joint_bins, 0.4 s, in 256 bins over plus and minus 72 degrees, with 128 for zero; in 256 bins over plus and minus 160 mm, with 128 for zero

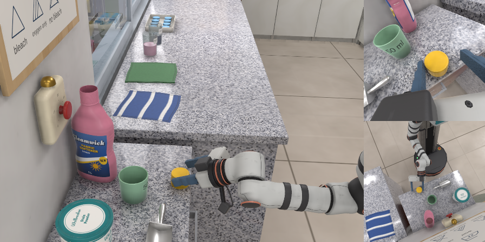R joints -12 12 110 -20 -45 37, 473 -324 30, 80 -32 -50, -37 -93 0, 76. Torso joints 838. Camera 447 463 684, 2 -86 -51, -100 -4 3

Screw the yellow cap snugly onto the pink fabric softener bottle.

129 129 124 128 130 129 175 128
